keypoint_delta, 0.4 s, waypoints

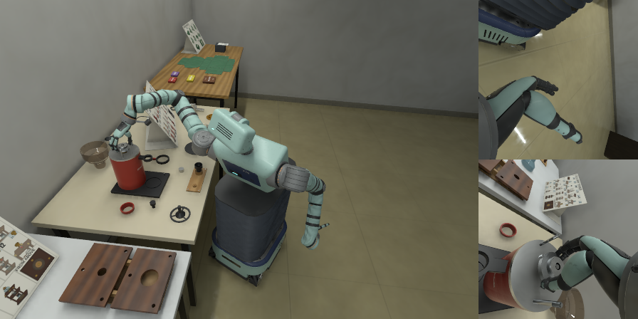R -486 683 931, -11 99 8, -62 0 -78, 51, tips 13 8 105, 18 71 105, 3 71 105. L 552 1196 931, 86 -7 51, 25 -81 -53, 81, tips 13 10 103, 18 -89 104, 3 -90 105. Base. Camera 1633, 3 62 79, 100 -5 0

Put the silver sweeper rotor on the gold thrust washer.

R500514500498499497504499504t500499500i500501500m500501500 L500499500501501500500501500 B500500500
